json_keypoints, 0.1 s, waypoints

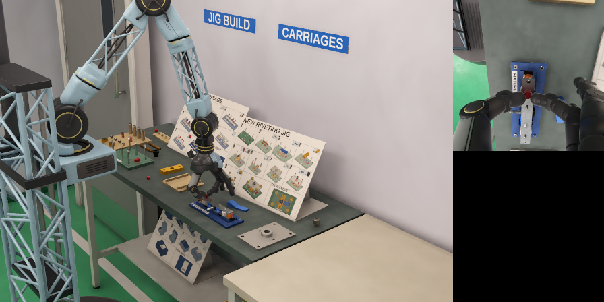R 461 -249 52, 1 0 -100, 100 -3 1, 7, tips 0 -17 158, 30 96 176, 0 13 160, -30 96 176. Base. Camera -753 -1840 1011, 59 72 -36, 77 -64 0
{"arm": {"points": [460.0, -249.1, 172.1, 447.0, -248.9, 52.0, 474.3, -249.7, 52.1], "thumb": [0.0, -17.4, 158.0], "index": [30.3, 95.6, 176.0], "middle": [0.0, 13.2, 159.9], "ring": [-30.3, 95.9, 176.0]}, "base": [0.0, 0.0, 0.000]}

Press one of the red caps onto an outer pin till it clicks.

{"arm": {"points": [460.2, -249.1, 170.1, 450.7, -249.1, 50.0, 470.7, -249.5, 50.1], "thumb": [0.0, -12.9, 155.8], "index": [30.3, 94.9, 176.4], "middle": [0.0, 5.4, 155.7], "ring": [-30.3, 95.3, 176.3]}, "base": [0.1, 0.0, 0.000]}
